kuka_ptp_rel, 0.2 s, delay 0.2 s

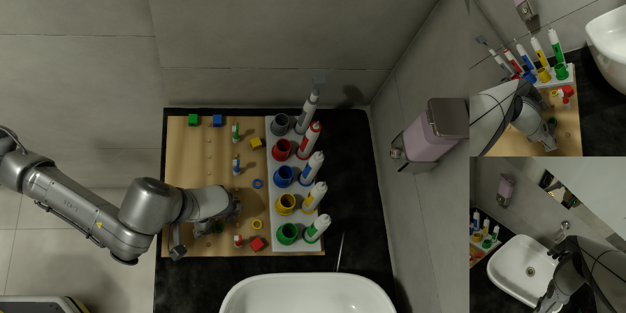R joints 92 31 -60 91 -120 95 -106, 619 61 388, 0 0 -100, 100 0 0, 104, tips 9 -10 133, 25 112 135, 7 113 135, -11 113 131. L joints 13 36 -25 103 8 -73 68, 629 352 36, 9 -15 -98, -86 -51 0, 18, tips 16 -27 123, 17 -75 124, 7 -47 80, -11 -43 71. Torso joints 847. Camera 622 135 926, 4 39 -92, 100 0 5

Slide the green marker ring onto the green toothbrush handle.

L: PTP_REL {A1 -0.26, A2 -0.57, A3 -0.31, A4 -1.48, A5 -0.70, A6 1.48, A7 0.03}
L: GRIP(17.3)
L: SET_thumb({thumb_x -0.3, thumb_y -1.1, thumb_z -0.1})
L: SET_index({index_x -0.1, index_y 1.8, index_z 0.0})
